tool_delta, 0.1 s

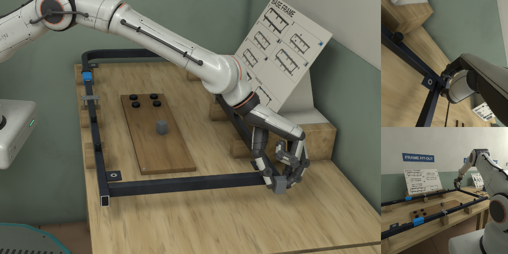R 249 681 1083, 8 94 -34, 99 -3 16, 18, tips 13 46 175, 34 82 177, 10 87 178, -14 61 80, -31 59 73. Base. Camera 764, 3 45 89, 100 -6 0

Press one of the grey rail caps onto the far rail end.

R499501498500500499485t513547479i495477490m497476488r499500499l501500500 B500500500
